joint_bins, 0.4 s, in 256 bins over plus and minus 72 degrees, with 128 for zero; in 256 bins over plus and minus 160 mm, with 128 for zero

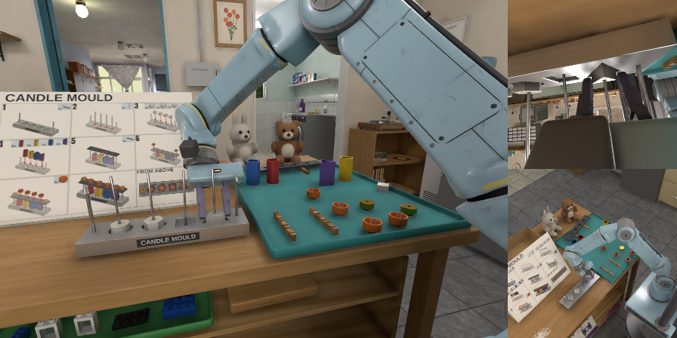R joints -20 38 22 91 -20 98 7, 400 309 43, -60 0 -80, 1 -100 0, 33. Torso joints 350. Base. Camera -26 321 232, 94 -23 -25, -24 -97 -1

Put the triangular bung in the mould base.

128 128 128 128 128 128 128 171 128 128 128 128
